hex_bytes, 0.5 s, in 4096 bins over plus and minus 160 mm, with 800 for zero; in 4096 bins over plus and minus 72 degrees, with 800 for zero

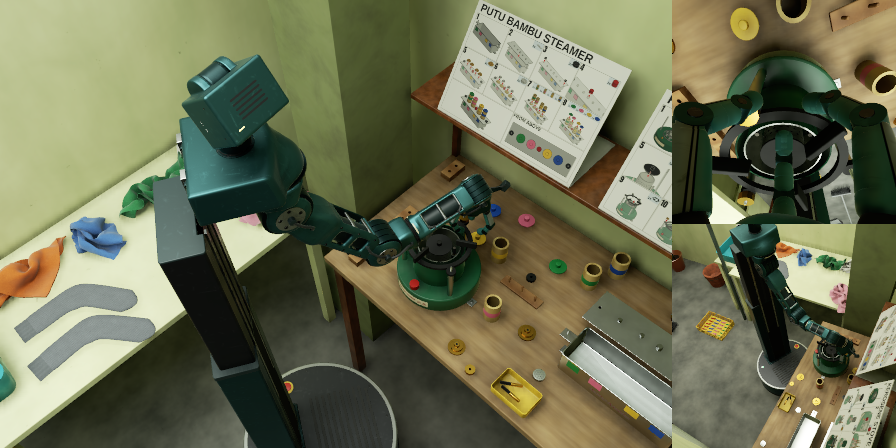R 214 1448 1079, 0 100 0, -17 0 -99, 42, tips 0 -31 153, 24 14 152, -24 14 152. Base. Camera 1648, -8 79 61, 99 11 0

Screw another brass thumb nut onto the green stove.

617769802800800800BC88007FF800800800800800800800800800800
